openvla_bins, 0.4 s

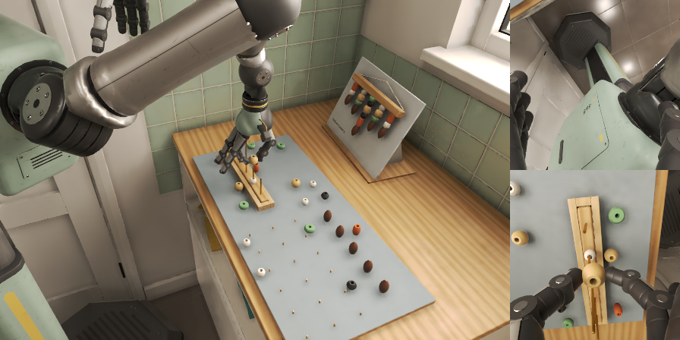R -6 -32 991, -3 79 61, -92 21 -33, 19, tips 0 -20 144, 23 87 141, 0 16 146, -23 85 142. L -245 -242 693, -17 85 50, -12 48 -87, 126, tips 0 76 145, 23 -74 147, 0 -74 147, -23 -74 147. Camera 728, 1 -78 -63

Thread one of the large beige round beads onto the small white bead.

127 120 134 129 128 127 8 128 128 128 128 124 130 128 128 128 128 128 128 128 128 128 128 128 128 255 128 128 128 128 128 128 128 128 128 128 128 128
